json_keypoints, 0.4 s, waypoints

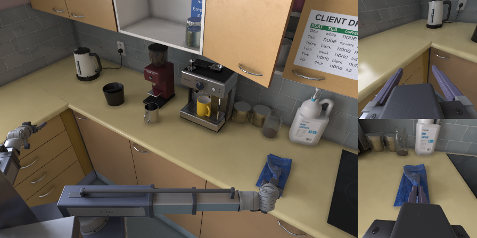R 64 -975 983, 62 -62 -49, -71 -71 0, 4. L 679 170 991, 89 0 -46, 0 -100 0, 80. Camera -498 -420 1906, 75 -15 -65, -20 -98 0
{"right": {"points": [-10.4, -900.5, 1041.5, 71.9, -966.5, 983.1, 55.1, -983.2, 983.2]}, "left": {"points": [572.6, 170.4, 1046.1, 679.2, 120.5, 991.1, 679.4, 220.5, 991.3]}}

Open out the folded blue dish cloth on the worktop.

{"right": {"points": [-66.0, -952.0, 1049.4, 15.9, -1020.5, 993.7, 1.6, -1034.7, 993.8]}, "left": {"points": [573.6, 170.6, 1047.5, 679.4, 120.4, 991.0, 679.5, 220.4, 991.0]}}
